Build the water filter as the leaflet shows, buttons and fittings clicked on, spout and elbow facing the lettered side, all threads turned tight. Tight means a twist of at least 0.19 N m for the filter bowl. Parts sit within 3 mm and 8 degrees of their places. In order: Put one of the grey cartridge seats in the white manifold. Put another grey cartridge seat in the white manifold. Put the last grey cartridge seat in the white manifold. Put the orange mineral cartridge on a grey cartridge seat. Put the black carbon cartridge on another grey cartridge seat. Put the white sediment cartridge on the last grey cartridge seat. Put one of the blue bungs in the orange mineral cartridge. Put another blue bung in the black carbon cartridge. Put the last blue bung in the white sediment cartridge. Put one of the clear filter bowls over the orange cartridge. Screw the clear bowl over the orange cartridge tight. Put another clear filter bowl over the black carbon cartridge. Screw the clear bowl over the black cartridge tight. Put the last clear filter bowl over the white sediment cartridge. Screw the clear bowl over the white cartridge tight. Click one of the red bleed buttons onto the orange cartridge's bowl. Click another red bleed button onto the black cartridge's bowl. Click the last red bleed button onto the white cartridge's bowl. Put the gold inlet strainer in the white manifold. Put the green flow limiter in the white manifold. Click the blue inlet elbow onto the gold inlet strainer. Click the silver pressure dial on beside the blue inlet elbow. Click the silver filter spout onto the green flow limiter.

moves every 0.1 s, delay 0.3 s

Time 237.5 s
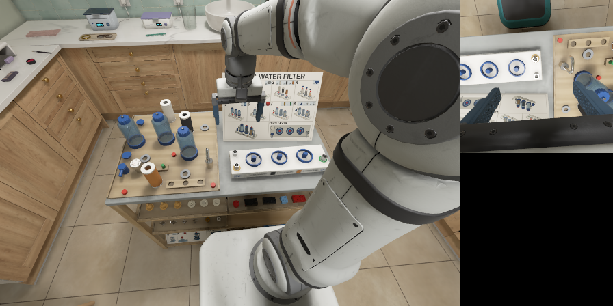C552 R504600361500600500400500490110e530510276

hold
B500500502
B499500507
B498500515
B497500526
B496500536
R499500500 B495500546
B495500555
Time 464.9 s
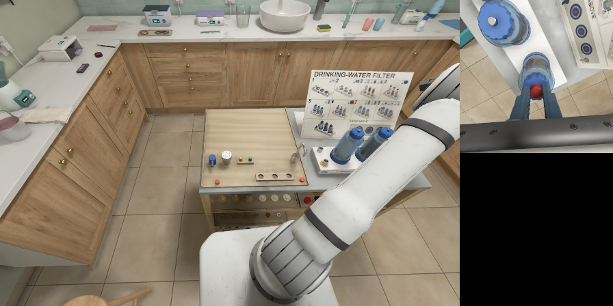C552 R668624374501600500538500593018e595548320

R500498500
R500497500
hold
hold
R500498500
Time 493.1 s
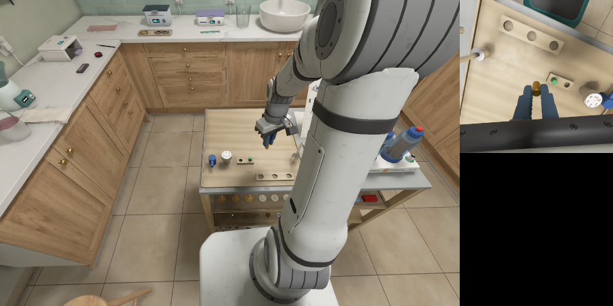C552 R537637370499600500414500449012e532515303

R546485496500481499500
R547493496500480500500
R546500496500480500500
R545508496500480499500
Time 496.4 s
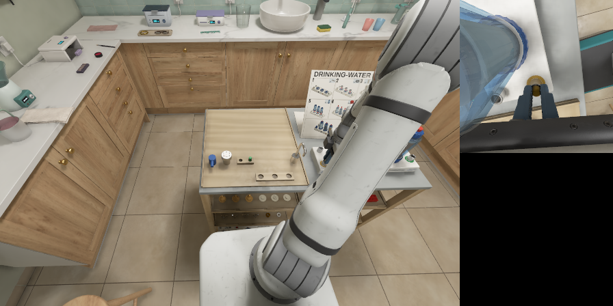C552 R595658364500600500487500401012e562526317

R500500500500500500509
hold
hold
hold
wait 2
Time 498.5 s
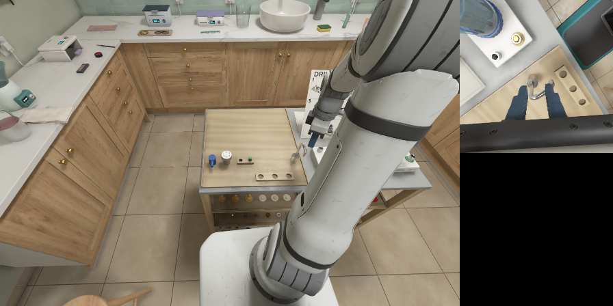C552 R571632367504600497447500415026e542515301

R465518504498519500500
R463521504498519500500
R462523503498519500500
R462524503499519499500
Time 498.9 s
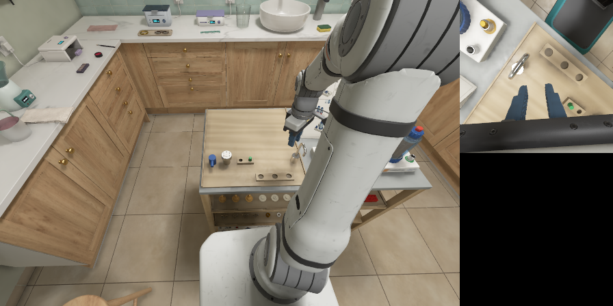C552 R555635368506600494427500432026e538515303

R462523503499519499500
R462523504498519499500
R463522504498518500500
R466520503499517500500
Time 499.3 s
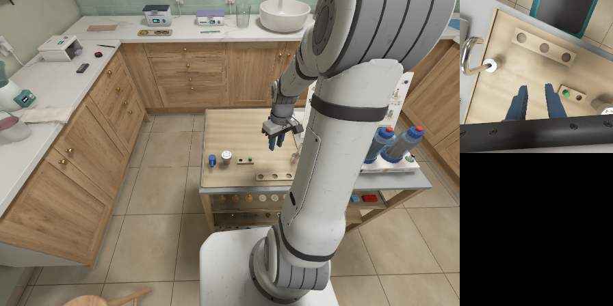C552 R540644370505599490411500454026e534518311

R473515502499514500500
R481511501499510500500
R490506501
hold
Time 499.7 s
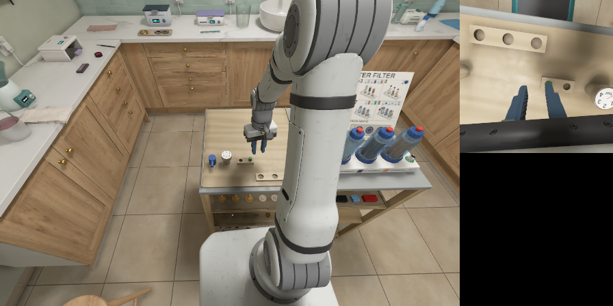C552 R525653371503599487402500478026e528523320

hold
hold
hold
R501510500
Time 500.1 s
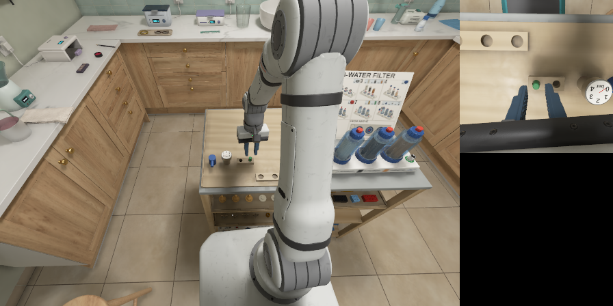C552 R520656372502599486401500487026e525525323

R501519501
R501524501
R500521501
R500513499
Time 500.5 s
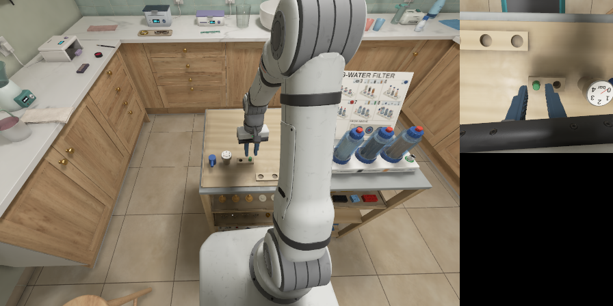C552 R520658372502599486401500486026e525525324

hold
hold
R500500500500500500481
R500500500
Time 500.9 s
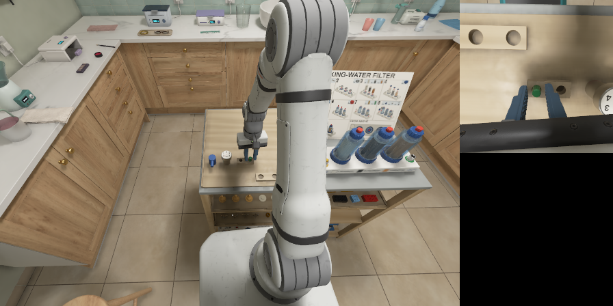C552 R520665372502599486401500486026e525529330

hold
hold
hold
hold
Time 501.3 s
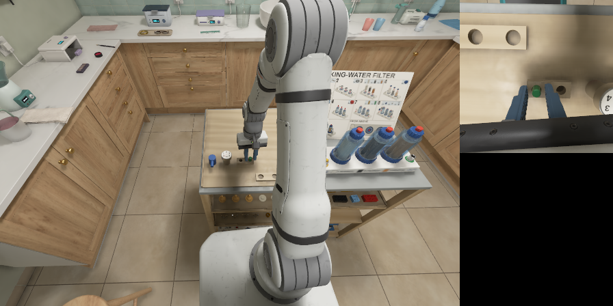C552 R520665372502599486401500486021e525529330

hold
hold
R500489500
R502478500500501500500
R509470499501504500500
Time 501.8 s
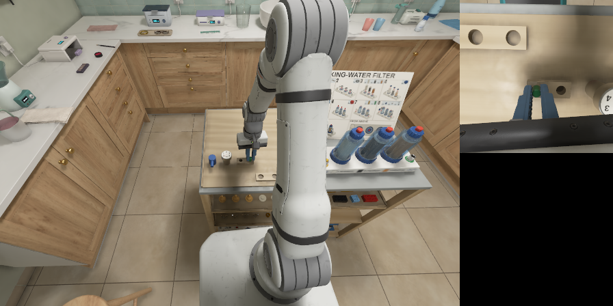C552 R520665372502599486401500486012e525529330

R519468499500508500500
R531467499500513500500
R540467500500517500500
R545468499500520500500
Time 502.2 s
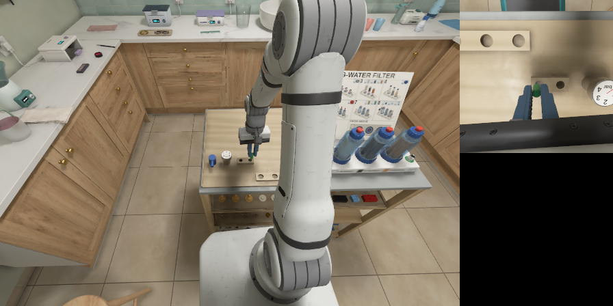C552 R523657372501599487401500490012e526525325

R546469499499520500500
R545469499499519500500
R545469499500519499500
R545468500500520499500
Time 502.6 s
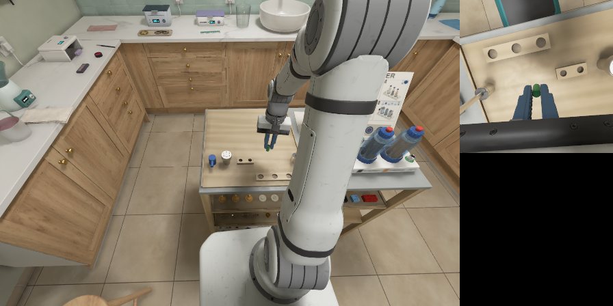C552 R539644372497599487401499514012e534520315

R545468499499520499500
R545468500499519500500
R545469500500519500500
R545469500500519500500
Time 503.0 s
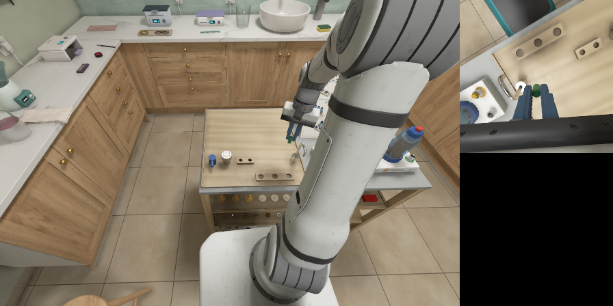C552 R557631371494599488409499541012e540517307

R545470499500519499500
R542474499500519499500
R540480500500519499500
R542488500499519500500
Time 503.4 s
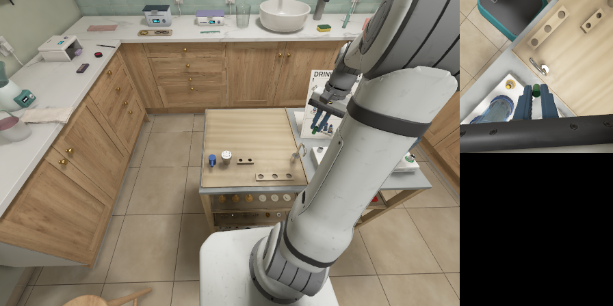C552 R573620371491599489421499561012e545516303

R547493500499519500500
R549498500500518500500
R548499500500517499500
R544500500500518499500
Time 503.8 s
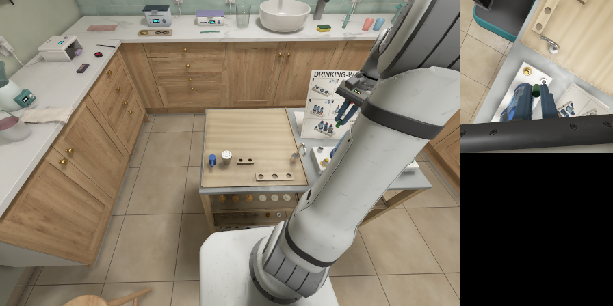C552 R592611371488599492443500582012e551517303

R541500500500519500500
R541500499500520500500
R543500499500519499500
R545500500500519499500
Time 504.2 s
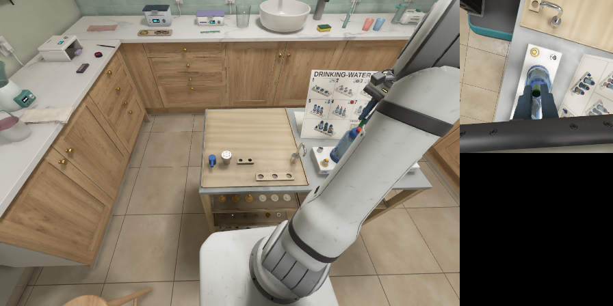C552 R611610371487599495466500594012e560521307

R546500500500519500500
R546500500500520500500
R545501500500520500500
R545500500500520499500
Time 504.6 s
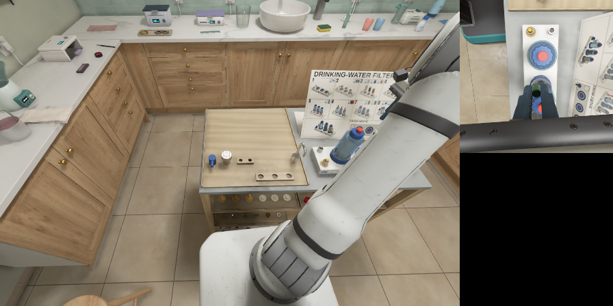C552 R629610370486599499492500600012e570526310

R546500500500519499500
R546500500500519499500
R545501500500519500500
R543502500500519500500
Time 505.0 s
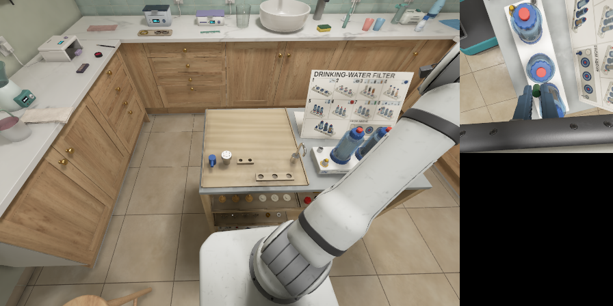C552 R647610370486599503521500598012e582534312

R540503500500520500500
R534506500500520499500
R530510500500519499500
R530522500501514499500
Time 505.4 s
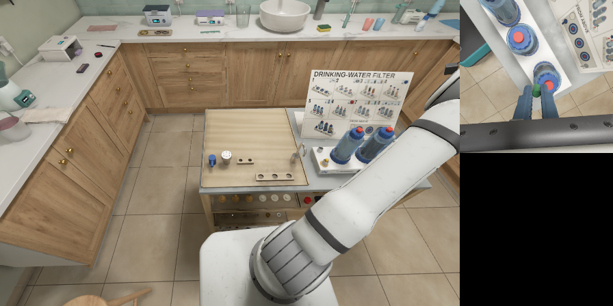C552 R665611370487599506546501589012e594545315

R532536500501508500500
R527548500500505500500
R519554500500504500500
R511554500500503499500
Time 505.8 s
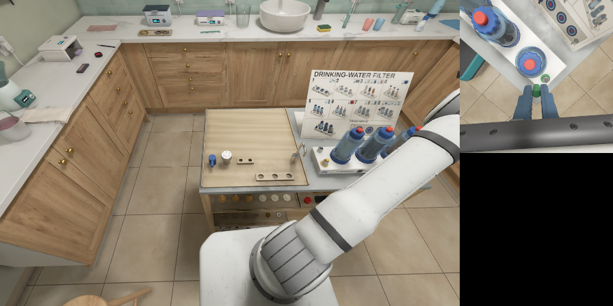C552 R678617370490599509565500576012e603556317

R508551500500503499500
R505541500
R503528500500501500500
R501514500
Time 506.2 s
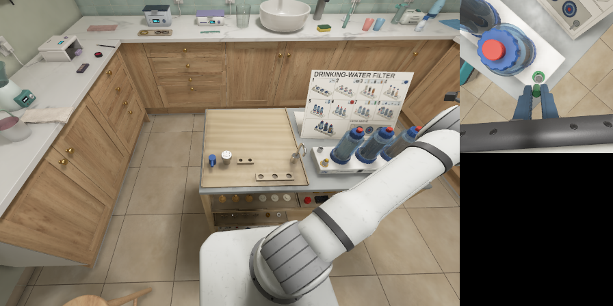C552 R685638370490599510569500572012e611569318

hold
hold
hold
hold
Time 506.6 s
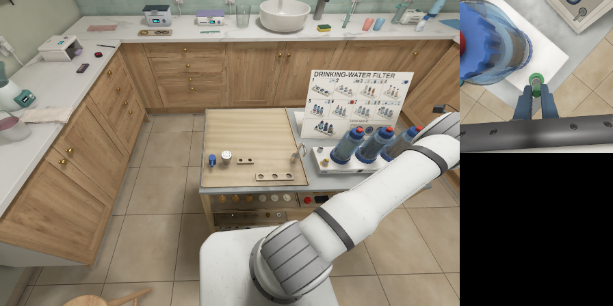C552 R686649370490599510570500571012e612574319

R499505500
R499511500
R499513501
R500511501
hold
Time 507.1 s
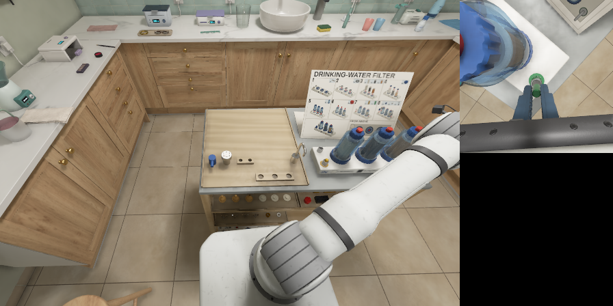C552 R686650370490599510570500571012e613574319

hold
R500502500
hold
hold
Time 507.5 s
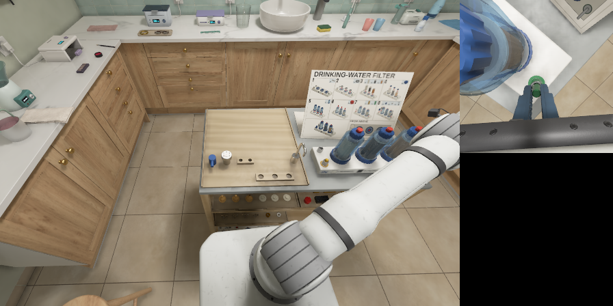C552 R686653370490599510570500571012e613575320

R500504500
R500510500
R500513500
R500511500
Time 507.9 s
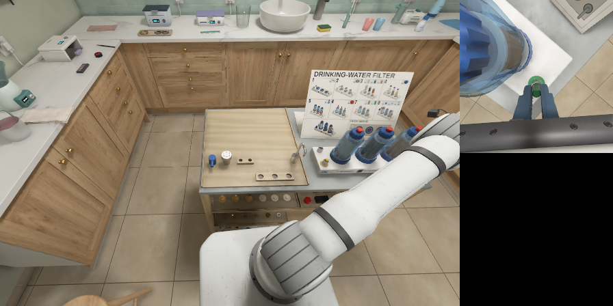C552 R686654370490599510570500571012e613575320

R500506500
hold
R500502500500501500500
hold
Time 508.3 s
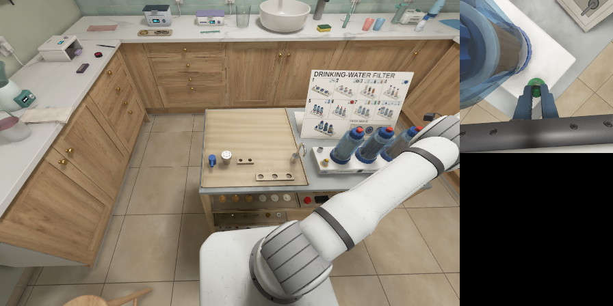C552 R686658370490599510570500571012e613577320

hold
R500501500
R500500500500500500510
R500500500500500500509
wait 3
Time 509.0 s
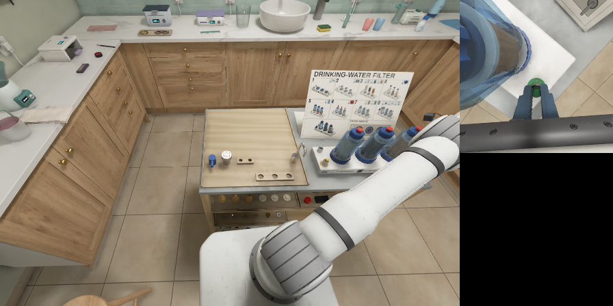C552 R686658370490599510571500571012e613577320

hold
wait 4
R500489500
R500476500
R500460500
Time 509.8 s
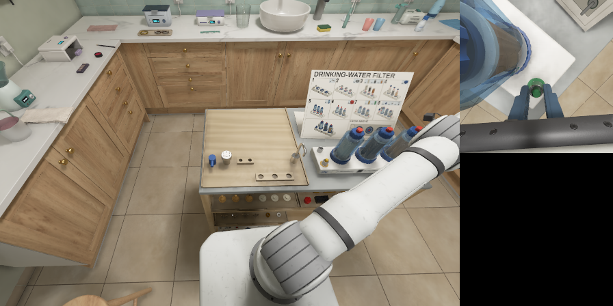C552 R686658370490599510571500571021e613577320

R499451499500500500524
R497444499500499500500
R492442499500498500500
R483444500499496500500
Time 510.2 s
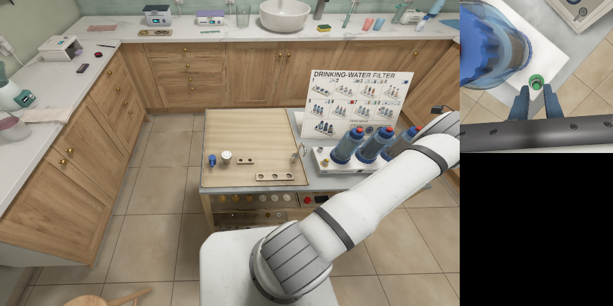C552 R686647370491599510571500571021e612574319

R472450500499493500500
R461463500499490499500
R454477499499488498500
R447489499499486498500
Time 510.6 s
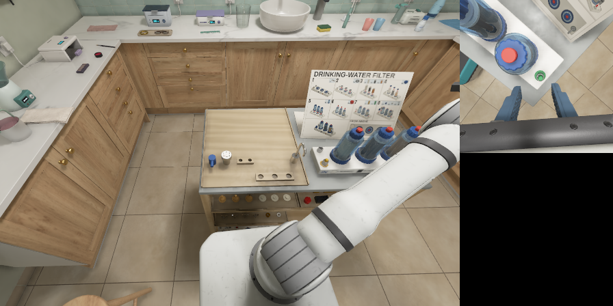C552 R682624370491599509568500573045e608564318

R443496499499485498500
R441499499498485497500
R441500499498485497500
R441500500499485498500
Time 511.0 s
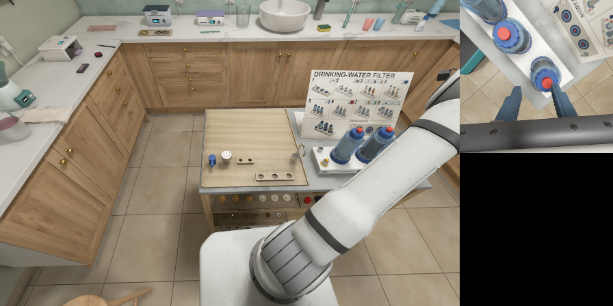C552 R665616370492599507556499583045e594544315

R441500500499485498500
R441500499499485498500
R441500499499485498500
R443501499499485498500
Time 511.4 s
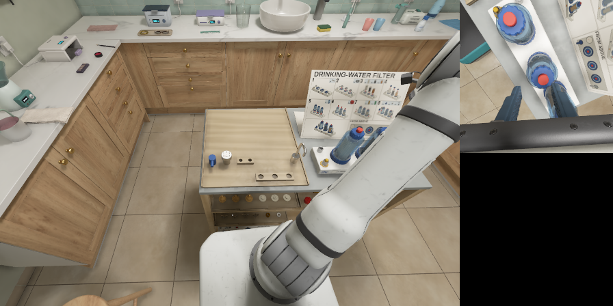C552 R641616370495600503537499593045e576530311

R444503500498484497500
R444507500499485497500
R443510500500487498500
R443513500500488499500
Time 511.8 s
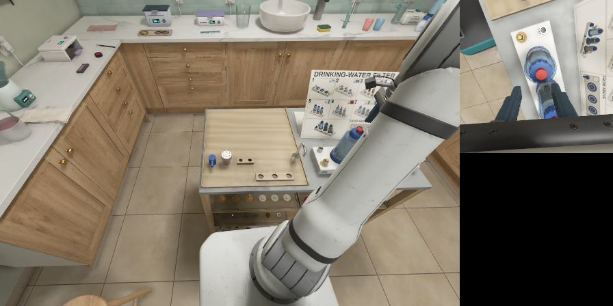C552 R615616370499600501514499599045e561521306

R443515500500488498500
R445516501500487498500
R447515500501486498500
R447514500501485498500
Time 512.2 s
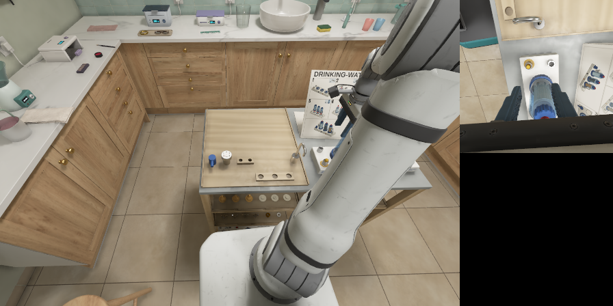C552 R592621370502600500495500600045e550516301

R446515500501485498500
R444516501502485498500
R443516501502485499500
R443516501502486499500
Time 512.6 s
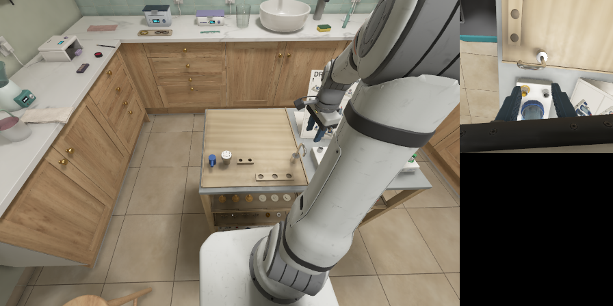C552 R570627370506600502475500597045e541514298

R443516501502486498500
R443517501501486498500
R443516501501485499500
R443516501502485499500
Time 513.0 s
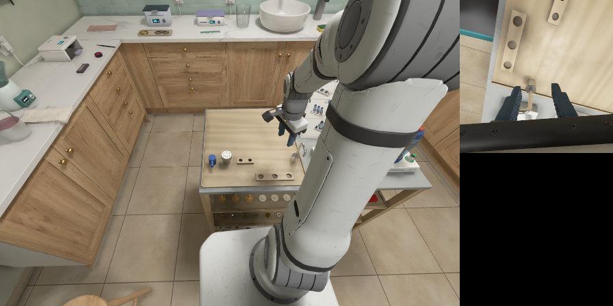C552 R547634371508599506456498590045e535514298

R443516501502485498500
R442516501502486498500
R442517502501486498500
R442516502502486499500
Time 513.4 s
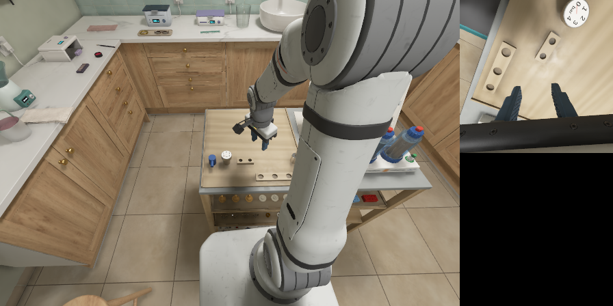C552 R524640371510599510438498578045e528515301

R443516502502486499500
R444515502502486499500
R448515501501487498500
R461513501501490499500
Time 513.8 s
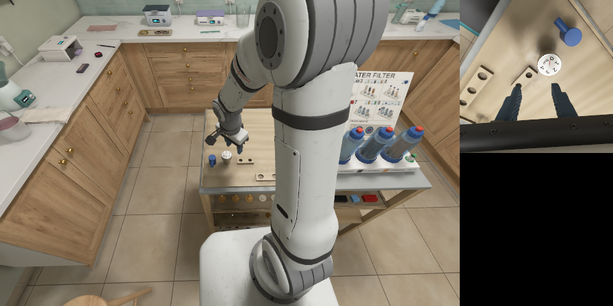C552 R500647372511598515423499564045e518518307

R476511501501494500500
R490506501500497500500
R496502501500499500500
hold
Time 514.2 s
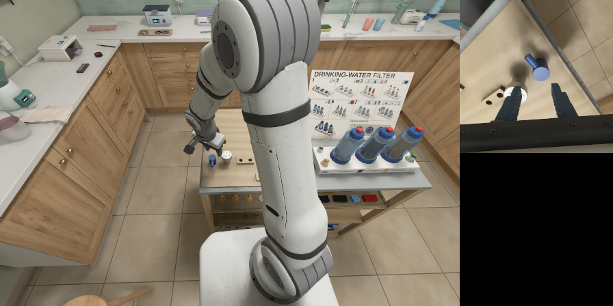C552 R483652372511598518414500552045e507522312

R501500500
hold
R500504500
R500510501
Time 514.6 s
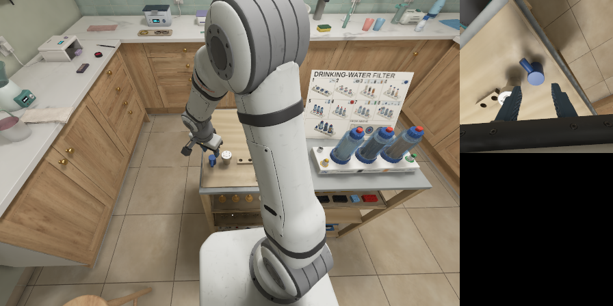C552 R480654372511598518413500550045e505523313

R500517501
R501520501
R500520500
R500517500
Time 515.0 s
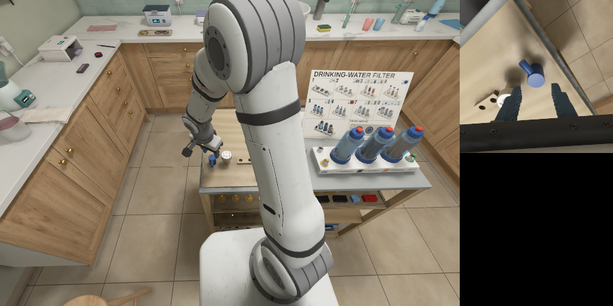C552 R480656373510598518413500550045e504524314

R500512500
hold
hold
hold
